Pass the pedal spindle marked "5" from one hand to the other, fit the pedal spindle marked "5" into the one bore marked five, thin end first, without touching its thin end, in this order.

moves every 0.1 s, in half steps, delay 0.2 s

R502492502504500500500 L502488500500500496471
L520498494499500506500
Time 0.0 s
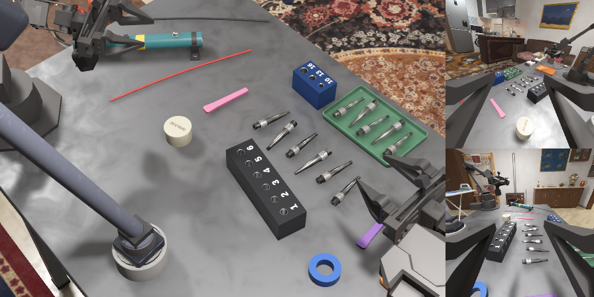C551 R554730418437511577577503563066 L459715492598508481483480403066

L549516483496502518500
L578534471493502531500
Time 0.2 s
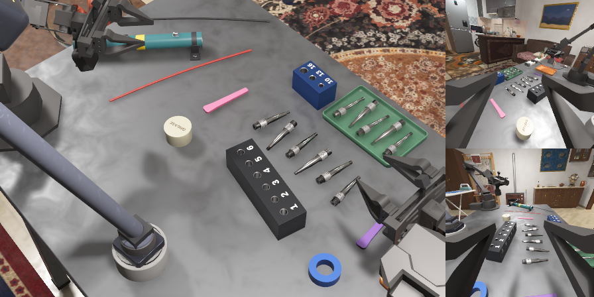C551 R554730418437511577577503564066 L459715492598508481483480403056

L597542463491500537500
L607548462492496541500
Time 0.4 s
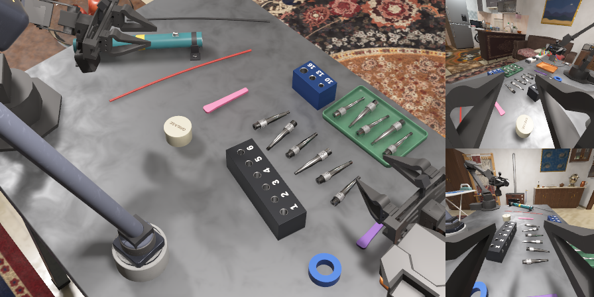C551 R554730418436511576577503564066 L462718491597515481485478404038

L611552464494490543500
L611554466496486541500
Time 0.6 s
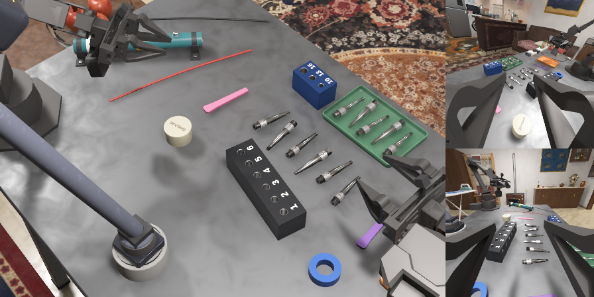C551 R554730418436511576577503564066 L469723489595526481487474404037

L612554468498484540500
L611554466499480538500
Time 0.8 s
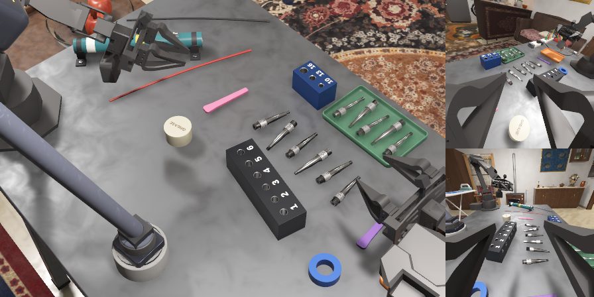C551 R554730418436511576577503564066 L478728486591537483494472404037

L611554466499476538500
L609552464499472538500
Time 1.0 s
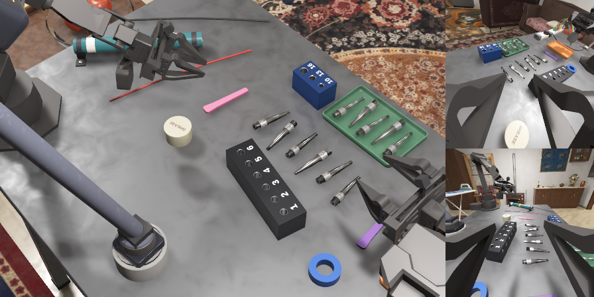C551 R554730418436511576577503564066 L486734484587548487501471404037

L605552464499470538500
L599550467499468536500
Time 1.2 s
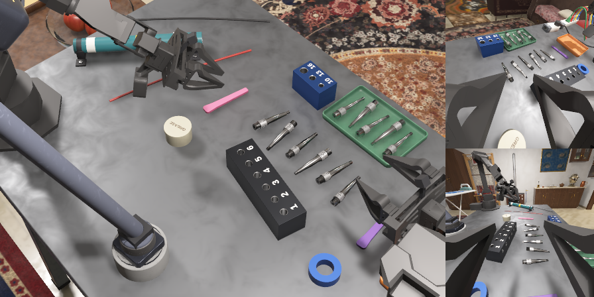C551 R554730418436511576577503564066 L494740482581558493512472405037

L594548471497466534500
L586544474495464533500
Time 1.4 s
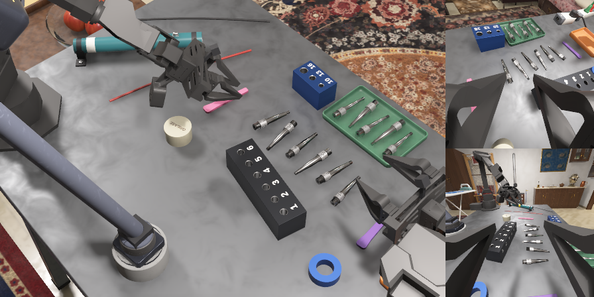C551 R554730418436511576577503564066 L502745479574567499523474406037

L578540477495464533500
L568536478493462533500
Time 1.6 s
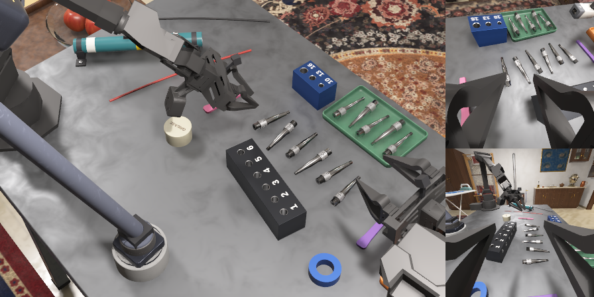C551 R554730418436511576577503564066 L508751478566575506534477409037

L560532480491462531500
L553528483489462531500
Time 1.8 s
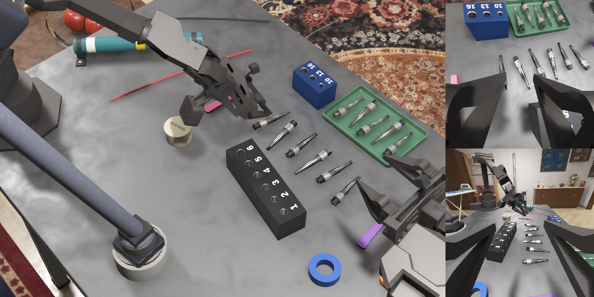C551 R554730418436511576577503564066 L514756476557581511545480413037

L545524486489464531500
L537522491487464531500
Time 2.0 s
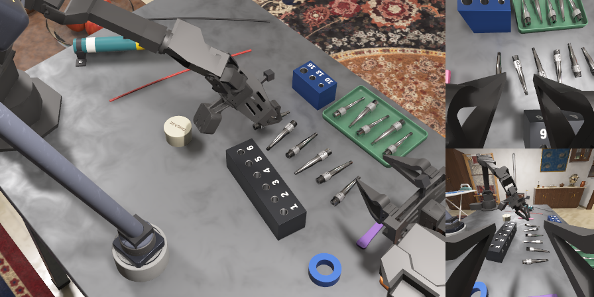C551 R554730418436511576577503564066 L518760475547587515556484419037

L530518495487464531500
L522508502488470525500
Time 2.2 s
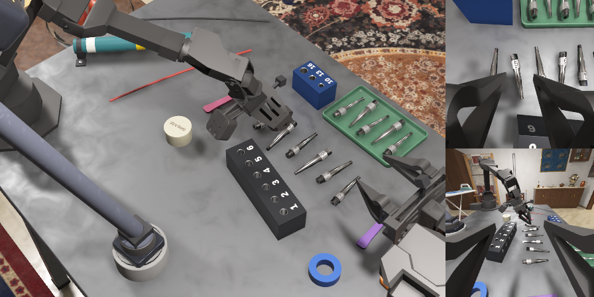C551 R554730418436511576577503564066 L521764474536592517565488425037

hold
L512484505
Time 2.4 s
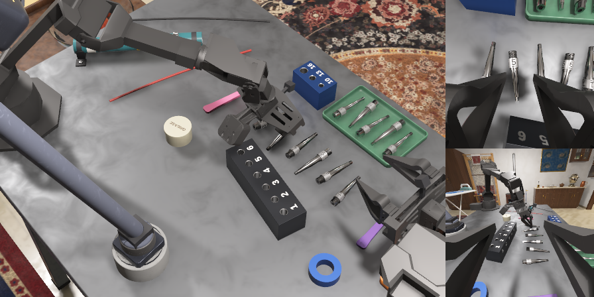C551 R554730418436511576577503564066 L522767473526595517573493432037

hold
L510478501497496494500
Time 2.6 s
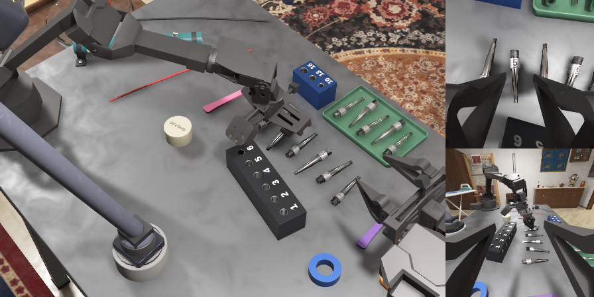C551 R554730418436511576577503564066 L523769474519597517576496435037

L511486507499494494500
L510500519501490494500
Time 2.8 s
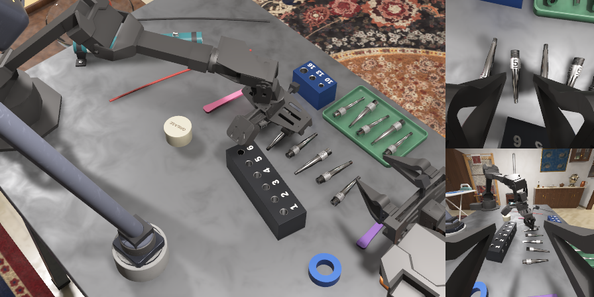C551 R554730418436511576577503564066 L523769474519597516577496436037

L510512525501488492500
L511520529501488492500
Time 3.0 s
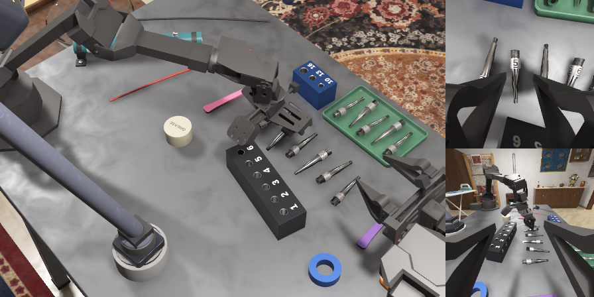C551 R554730418436511576577503564066 L523769474519597517577496437037

L508520525501490494500
L510514519
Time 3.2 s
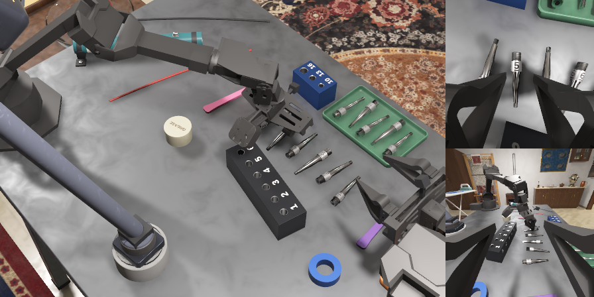C551 R554730418436511576577503564066 L523771475520596518579495439037

L509506511
hold
